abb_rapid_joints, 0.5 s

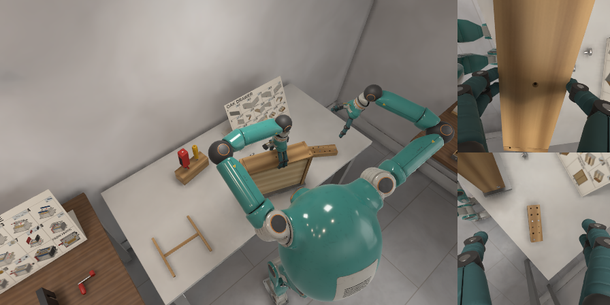R joints 149 107 -113 117 -65 78 -125, 421 -329 338, 28 23 -93, 92 -34 19, 126, tips 0 -75 145, 12 74 147, -12 74 146. L joints 127 48 -83 108 -65 85 84, 385 24 280, 0 1 -100, 100 -2 0, 88, tips 0 53 146, 12 -52 147, -12 -53 147. Torso joints 451. Base. Camera -283 526 1403, 56 -22 -80, -38 -92 -2
T_ROB_R: MoveAbsJ [149.3,107.2,-113.2,116.9,-65.2,77.8,-125.3], vmax, fine, tool0;
T_ROB_R: g_MoveTo 126.1;
T_ROB_R: Set_thumb [0.0,-75.2,145.3];
T_ROB_R: Set_index [11.5,74.1,146.6];
T_ROB_R: Set_middle [-11.5,74.2,146.4];
T_ROB_L: MoveAbsJ [126.9,48.3,-83.0,108.4,-64.9,84.8,84.0], vmax, fine, tool0;
T_ROB_L: g_MoveTo 87.8;
T_ROB_L: Set_thumb [0.0,52.8,145.6];
T_ROB_L: Set_index [11.5,-51.6,146.7];
T_ROB_L: Set_middle [-11.5,-52.8,146.7];
Set_torso [451.1];
Set_base [0.0,0.0,0.0];

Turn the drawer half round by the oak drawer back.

T_ROB_R: g_MoveTo 125.8;
T_ROB_R: Set_thumb [0.0,-74.4,145.5];
T_ROB_R: Set_index [11.5,74.2,146.1];
T_ROB_R: Set_middle [-11.5,73.9,146.4];
T_ROB_L: MoveAbsJ [126.9,48.3,-82.8,108.5,-65.0,84.8,83.3], vmax, fine, tool0;
T_ROB_L: g_MoveTo 98.2;
T_ROB_L: Set_thumb [0.0,58.8,145.4];
T_ROB_L: Set_index [11.5,-57.5,146.5];
T_ROB_L: Set_middle [-11.5,-58.7,146.6];
